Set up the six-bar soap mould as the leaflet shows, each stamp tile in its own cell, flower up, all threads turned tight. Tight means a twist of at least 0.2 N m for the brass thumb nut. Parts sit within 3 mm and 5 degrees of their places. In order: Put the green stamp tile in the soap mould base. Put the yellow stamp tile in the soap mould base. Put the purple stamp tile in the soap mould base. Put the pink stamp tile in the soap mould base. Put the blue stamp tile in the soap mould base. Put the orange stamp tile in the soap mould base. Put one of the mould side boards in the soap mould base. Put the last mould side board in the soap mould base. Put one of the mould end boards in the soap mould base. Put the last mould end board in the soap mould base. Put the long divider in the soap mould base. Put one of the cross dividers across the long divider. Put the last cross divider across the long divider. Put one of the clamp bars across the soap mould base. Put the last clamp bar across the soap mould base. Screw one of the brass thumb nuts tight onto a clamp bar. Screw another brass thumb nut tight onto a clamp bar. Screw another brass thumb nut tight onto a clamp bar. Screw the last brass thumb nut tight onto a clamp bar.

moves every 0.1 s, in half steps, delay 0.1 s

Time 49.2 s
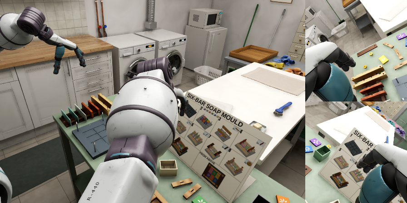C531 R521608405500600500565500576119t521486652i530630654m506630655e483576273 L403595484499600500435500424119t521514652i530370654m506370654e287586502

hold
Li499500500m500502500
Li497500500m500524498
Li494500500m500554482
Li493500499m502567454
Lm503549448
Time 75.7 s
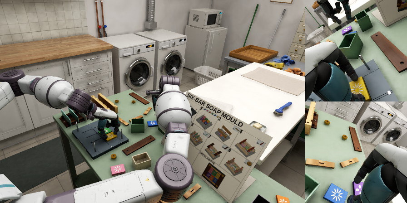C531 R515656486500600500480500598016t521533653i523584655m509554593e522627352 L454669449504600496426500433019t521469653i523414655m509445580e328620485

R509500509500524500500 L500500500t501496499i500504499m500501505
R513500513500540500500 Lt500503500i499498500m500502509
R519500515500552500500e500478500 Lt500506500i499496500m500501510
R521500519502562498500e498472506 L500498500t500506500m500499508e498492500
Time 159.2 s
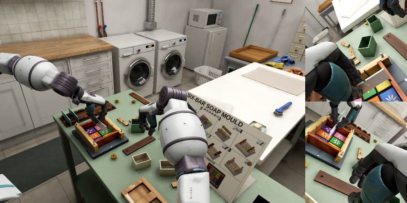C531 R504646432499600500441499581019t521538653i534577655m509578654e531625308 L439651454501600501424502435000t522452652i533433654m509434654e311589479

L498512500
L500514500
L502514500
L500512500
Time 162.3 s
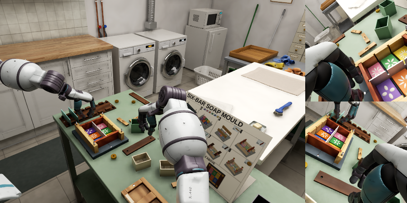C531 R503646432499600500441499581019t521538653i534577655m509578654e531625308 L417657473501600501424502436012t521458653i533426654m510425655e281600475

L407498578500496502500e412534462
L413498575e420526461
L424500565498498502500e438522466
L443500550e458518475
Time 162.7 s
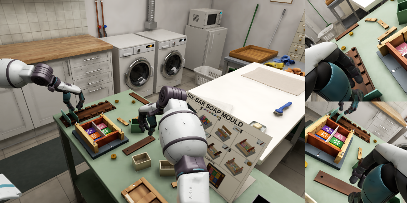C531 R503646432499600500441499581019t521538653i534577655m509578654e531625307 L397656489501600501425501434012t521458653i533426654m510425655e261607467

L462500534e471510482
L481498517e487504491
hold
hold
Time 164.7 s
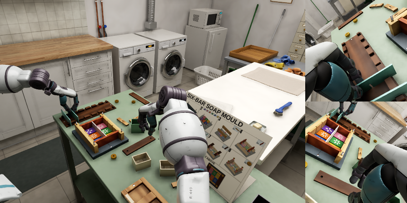C531 R503646432499600500441499581019t521538653i534577655m509578654e531625308 L388667497500600500425500434000t521452653i534433655m509433654e254613463

L527440480500520502500e517472509
L550432463500536502500e535466518
L571436448500552500500e548466525
L586442439500564500500
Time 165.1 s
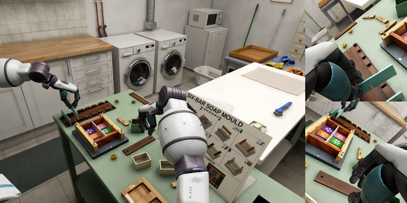C531 R503646432499600500441499581019t521538653i534577655m509578654e531625308 L393656493499600500416500445000t521452653i534434655m509434655e258609465

L592452434498568500500
L597466432498570500500e590476540
L599480432498572500500
L599492432498572500500
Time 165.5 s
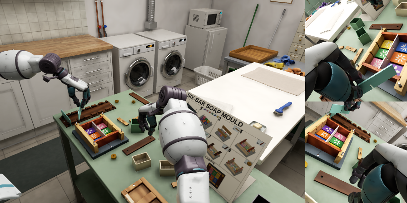C531 R503646432499600500441499581019t521538653i534577655m509578654e531625308 L413645479499600501400499492000t521452653i534434655m509434655e275602473

L599508430498572500500e622510540
R500500500 L597518432498572498500e630516534
L590524436498568500500e630524528
L582528441498560500500e621528520
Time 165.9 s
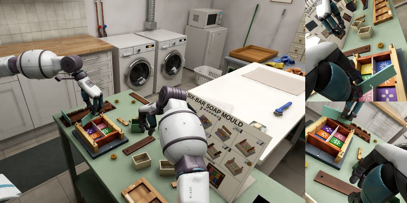C531 R503646432499600500441499581019t521538653i534577655m509578654e531625308 L434646464499600501411499546000t521452653i534434655m509434655e301603481

L563524456498544500500e596520510
L540516471498530500500
L519504485500516498500
hold
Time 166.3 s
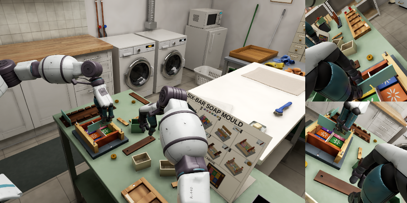C531 R504646432499600500441499581019t521538653i534577655m509578654e531624308 L449651454500600500434500575000t521452653i534434655m509434655e324608484

hold
hold
L498504500496500498500
L496508500494502496500
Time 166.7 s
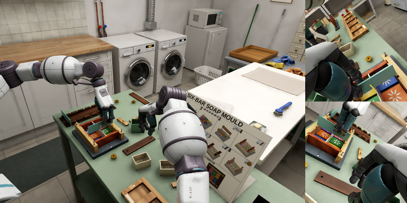C531 R503646432499600500441499581019t521538653i534577655m509578654e531624307 L449650454500600500434500575000t521452653i534434655m509434655e324608484

L496512502
L498512502
L500512500
L502512500
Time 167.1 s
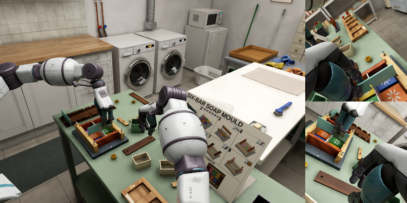C531 R503646432499600500441499581019t521538653i534577655m509578654e531624307 L448653454502600498435503576000t521452653i534434655m509434655e322611485

L500512500
L500512500
hold
hold
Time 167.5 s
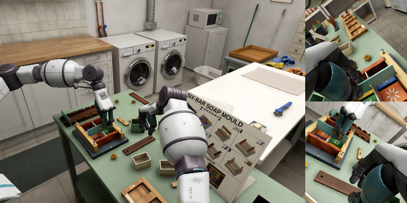C531 R503646432499600500441499581019t521538653i534577655m509578654e531624307 L448655454502600498435503576000t521452653i534434655m509434655e322612485

hold
L500520500500502500500e502502500
L500540500
L500546500
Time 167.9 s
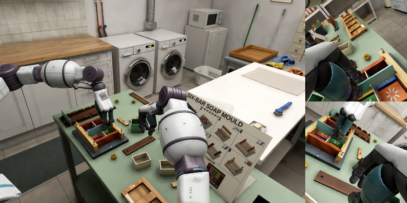C531 R503646432499600500441499581019t521538653i534577655m509578654e531624307 L448657453502600498435503576000t521452653i534434655m509434655e322613485

L500536500
L500520500
hold
L500506500
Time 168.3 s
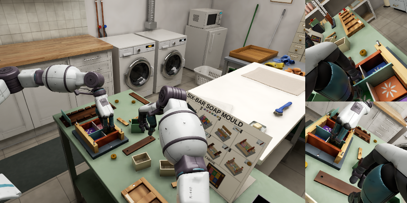C531 R503646432499600500441499581019t521538653i534577655m509578654e531624307 L448664453502600498436503576000t521452653i534434655m509434655e322617485

hold
hold
hold
hold
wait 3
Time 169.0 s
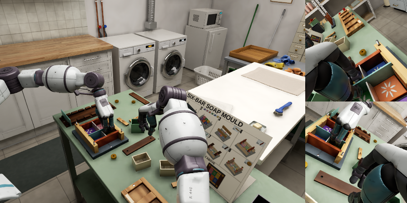C531 R503646432499600500441499581019t521538653i534577655m509578654e531624307 L448664453502600498436503576000t521451653i534435655m509435654e322617485

hold
hold
hold
hold
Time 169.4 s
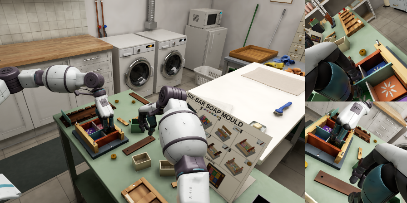C531 R503646432499600500441499581019t521538653i534577655m509578654e531624307 L448665453502600498436503576000t521450653i534434655m509435654e322617485

hold
L500494500m500507496
L500490500
L500490500
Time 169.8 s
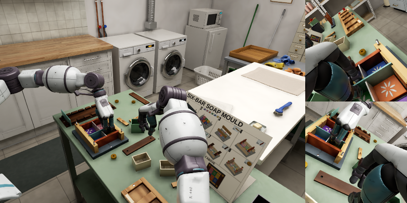C531 R503646432499600500441499581019t521538653i534577655m509578654e531624307 L448665453502600498436503576000t521451653i534434655m509434655e322617485

L502492500
hold
hold
hold
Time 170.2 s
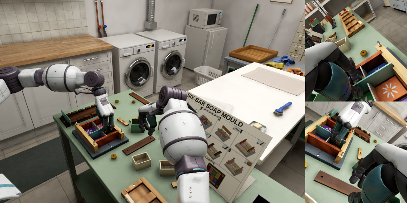C531 R503646432499600500441499581019t521538653i534577655m509578654e531624307 L448663453502600498436503576000t522452653i534433655m510434655e322616485

L500502500
L500504500
L500506500
L500506500
L500506498
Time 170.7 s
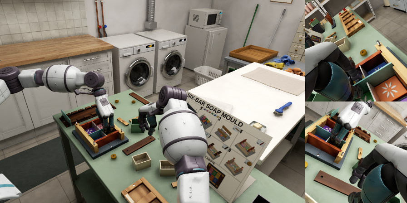C531 R503646432499600500441499581019t521538653i534577655m509578654e531624307 L448664454502600498436503576000t522452653i534433655m510434655e322617485

L500506498
L500506500
L500504500e498496500
L500504500e498494500
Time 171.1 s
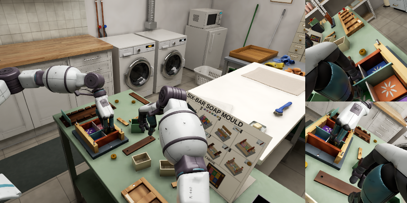C531 R503646432499600500441499581019t521538653i534577655m509578654e531624307 L448665453502600498436503576000t522452653i534433655m510434655e322617485

L500504500
L500504500
L500504500
L500504500
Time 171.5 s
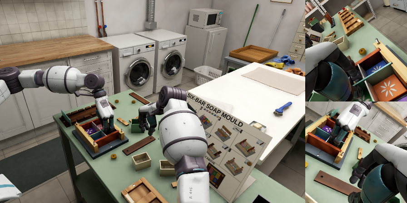C531 R503646432499600500441499581019t521538653i534577655m509578654e531625307 L448666453502600498436503576000t522452653i534433655m510434655e322617485

hold
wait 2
Rt500494501i500508502m499496497
Rt500479503i498525504m498483483
Rt500465502i492540501m498476461
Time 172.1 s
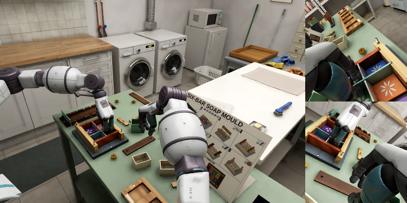C531 R503646432499600500441499581027t521532654i534587657m508571649e531625308 L448666453502600498436503576000t522452653i534433655m510434655e322617485

Rt500456498i493540497m499482448
Rt501467496i491528494m501494459
Ri494513496
Rt500493498m501501493
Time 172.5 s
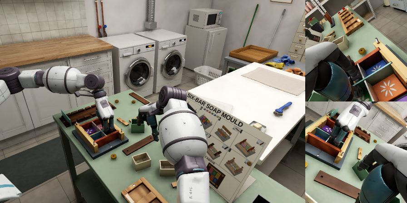C531 R503646432499600500441499581079t521490653i525627654m508554597e531625308 L448666453502600498436503576000t522452653i534433655m510434655e322617485

hold
Rt499505501i499499500 Lt501490497i499505498m499506497
R498504502t500509501i500496501m500500499 Lt500497499i499502499m500502499
R496506504t500512501i500493502 L500498500t500501500i500499500m500499500
R494508504t500511500i500491501
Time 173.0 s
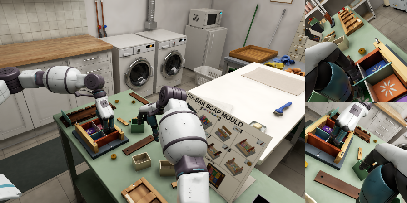C531 R503646432499600500441499581079t521492653i522627653m508554593e531625308 L448666453502600498436503576000t522452653i534433655m510434655e322617485

R494508504500498500500t500511500i500489501 Li500499500m500499500
R494506504t500511500i500489500 Lt500501500i500499500m500499500
R494506504t500511500i500490500 L500496500t500503500i500497500m500497500
R494508504t500511500i500489500 L500480500t500507499i500493499m500492499
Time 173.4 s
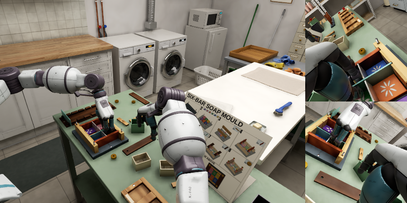C531 R502648433499600500440499580058t522506653i522614655m508554593e531625308 L448666453502600498436503576002t521454654i534431655m510432655e322617485

R494508502500498500500t500511500i500489500 L494460502500496500500t500506500i500494500
R494506502t500510500i500489500 L473444514500482500500t500503500m499496500e460466495
R492506503t500509500i500489500 L446440529500466502500i500499500e422456491
R488508505500498500500t500508500i500489500 L419458543500448502500t500499500e381466484
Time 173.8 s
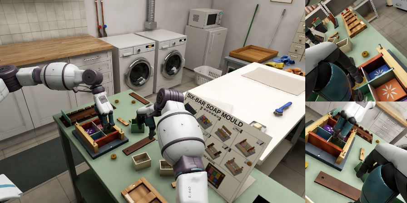C531 R501650434499600500440499580038t522519653i522601655m508554593e531626309 L446659455502600498431503573015t521460653i534425655m510425654e319613485

R488510505t500508500i501489500 L398486552500434502500e355480477
R488514507500498500500t500509500i501489500 L390502559498428502500e346488464
R488514507500498500500t500507500i501494500 L390506559500428502500e353488454
R490514505500498500500t500503500i500495500 L392506557500428502500e367494449
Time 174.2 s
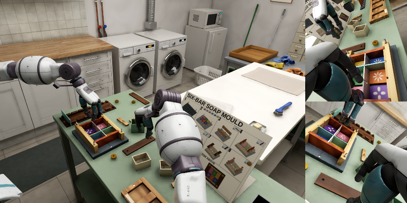C531 R498652435499600500438499579019t521530653i523586655m508554593e531628311 L423654467501600498404501527014t521459653i534425654m509425655e282607477

R492514505500498500500 L392504555500428502500
R490512505500498500500t501505498i501492498m500500498 L392504557502428502500
R490516505500498500500t500501500i500498500m500501500 L392508557502428502500
R490514507500498500500i500501500m500500501 L398506556502432502500e419516449
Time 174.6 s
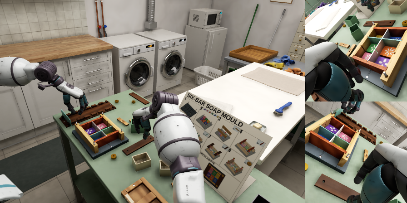C531 R496655436499600500437499578012t522534653i523580654m508554592e531628312 L399655480501600499404500473014t521459653i534425654m509425655e257610465

R490514505500498500500m500500501 L409506548502440504500e437518458
R492510503500498500500 L431504538502454504500e460526473
R494508504500498500500 L454504525502470504500
R496508506 L479502515502484502500
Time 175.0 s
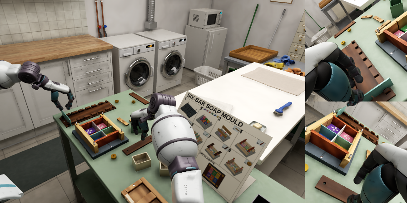C531 R494658437499600500436499577015t521533653i523582655m508554593e531630313 L381656489501600499422500437014t521459653i534425654m509425655e246615457

R496506504500498500500t500501500
R496506502
R494506502
R494508504 L500500500
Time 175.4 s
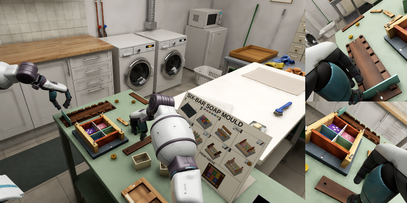C531 R493659438499600500435499576015t522533653i523582655m508554593e530630314 L380656490500600500425500433014t521459653i534425654m509425655e246615457

R494506504500498500500
R494506504
R496506502
R498504502
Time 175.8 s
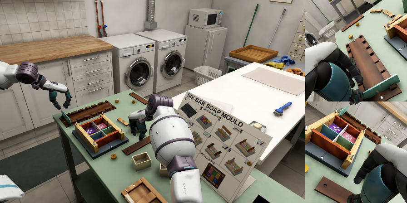C531 R492660439499600500435499576014t522534653i523582655m508554593e530631315 L380656490500600500425500434014t521459653i534425654m509425655e246615457

hold
R500500500
hold
L500504500
L500524500
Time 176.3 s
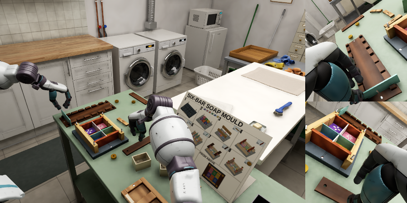C531 R491661439499600500435499576014t522534653i523582655m508554593e530631315 L380656490500600500425500434014t521459653i534425654m509425655e246615457

L500546500t500498500i500501500m500502500
L500552500t500495500i500505500m500506500
L500544502t500495500
L500526500t500495500i500505500m500506500
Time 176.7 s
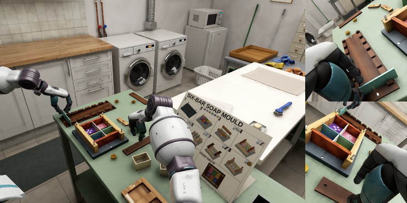C531 R491661439499600500435499576014t522534653i523582655m508554593e530631315 L380666490500600500425500434006t521455653i534429655m509430655e245618457

Lt500495500i500505500m500506500
Lt500495500i500505500
Lt500498499i499501500m500502499
Lt501493497i499502498m500503497
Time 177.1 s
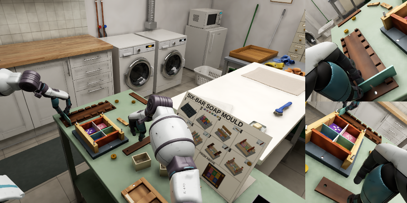C531 R491661439499600500435499576014t522534653i523582655m508554593e530631315 L380667490500600500425500434000t521453654i534433655m509433656e245618457

Lt501488495i498503497m499505496
Lt501487496i499505498m499506497
hold
L500496500
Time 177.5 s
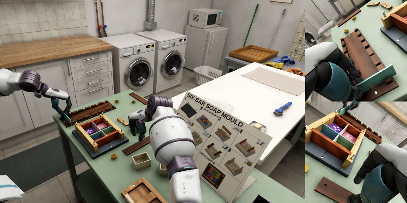C531 R491661439499600500435499576014t522534653i523582655m508554593e530631315 L380667490500600500425500434000t521451653i533432654m509433655e245618457

L500480500500502502500m500507497
L506460496500506502500
L529442488500520500500e521474513
L552432477500538500500
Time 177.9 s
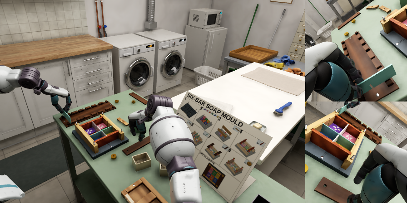C531 R491661439499600500435499576014t522534653i523582655m508554593e530631315 L381662489499600500423499437000t521451653i534432654m509433655e246617458

L574432467500554500500
L589442460498564500500
L595454458498570500500e587470550
L597468458498572500500e595474550
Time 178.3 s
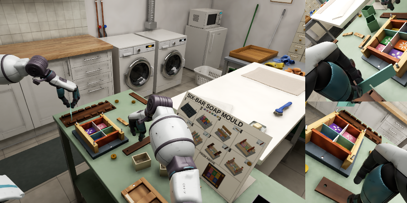C531 R491661439499600500435499576014t522534653i523582655m508554593e530631315 L400647481499600500402499481000t522451653i534432654m510433655e263608468

L597482458498572500500e603486551
L597496456498570498500e611492547
L595508456498570498500
L593518458498570500500
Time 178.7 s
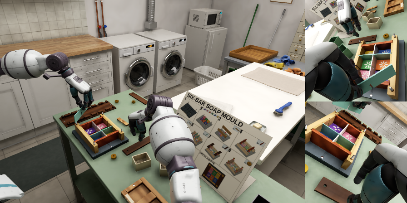C531 R491661439499600500435500576014t522534653i523582655m508554593e530631315 L421645471499600500406499534000t522451653i534432654m510433655e287606478

L589524462498566500500e626520534
L580526465500558500500e617516524
L560520474500542500500
L539512480500528500500
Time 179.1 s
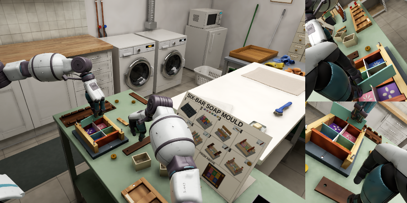C531 R491661439499600500435499576014t522534653i523582655m508554593e530630315 L437649464500600500427500569000t522451653i534432654m510433655e307609483

L517508491500514500500
L504502498
hold
hold
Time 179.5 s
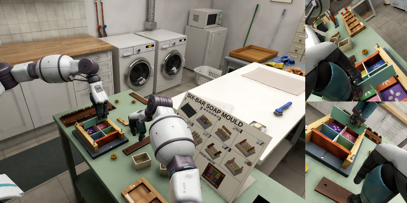C531 R491661439499600500435499576014t522534653i523582655m508554593e530630315 L440650463499600500434500575000t522451653i534432654m510433655e316611484

L500504500496504498500
L498508502492508495500
L498510504
L498510502
